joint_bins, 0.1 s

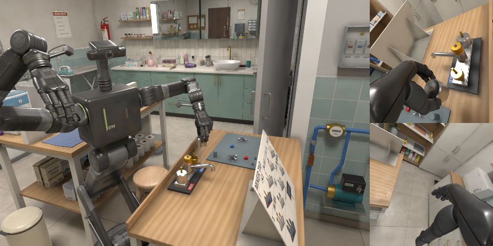R joints 140 65 -85 100 -82 105 -144, 367 -341 465, 0 0 -100, 100 0 0, 96, tips 15 -12 123, 21 106 124, 4 106 125, -13 107 122, -28 104 102. L joints 104 90 -101 134 79 -54 20, 360 290 150, 4 -2 -100, -88 47 -5, 42, tips 15 -18 124, 25 -75 125, 6 -75 125, -10 -42 56, -22 -42 51. Torso joints 328. Base. Camera 1116 -592 703, -65 66 -37, 72 69 -4

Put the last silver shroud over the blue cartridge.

128 128 128 128 128 128 128 255 128 128 128 128 128 128 128 128 128 128 128 128 128 128 128 129 116 127 129 123 126 142 74 128 128 128 128 128 128 128 128 128 128 128 128 128 128 128 128 128 128 128
